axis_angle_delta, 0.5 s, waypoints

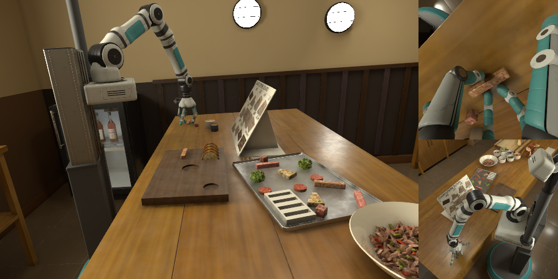R 461 329 18, 0 0 -100, 96 -29 0, 34, tips 0 -25 146, 112 -37 130, 15 20 146, -14 20 147, -111 -36 131. Base. Camera 163 -1274 402, 24 92 -30, 96 -27 -7

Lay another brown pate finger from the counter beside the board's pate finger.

position: 0.0 0.1 -0.2; rotation: 0.67 -0.72 0.20 0.1; gripper: 0.3; thumb: 0.0 1.1 0.0; index: 0.1 0.0 -0.1; middle: -0.5 -0.7 0.0; ring: 0.7 -0.9 0.0; little: -0.2 -0.1 -0.3
base: 0.0 0.0 0.0
